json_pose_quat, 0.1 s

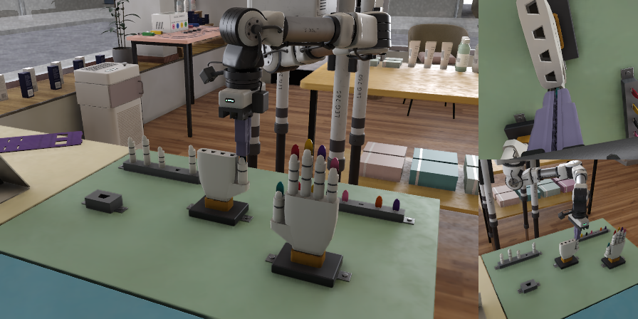R 767 150 151, 2 1 -100, -100 -7 -2, 2. Base. Camera 1477 522 459, -82 -44 -38, -47 88 -1
{"arm": {"position": [0.767, 0.150, 0.151], "rotation": [0.010, -0.731, 0.683, -0.005], "gripper": 0.002}, "base": [0.000, 0.000, 0.000]}

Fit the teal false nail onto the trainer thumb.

{"arm": {"position": [0.767, 0.151, 0.151], "gripper": 0.038}}
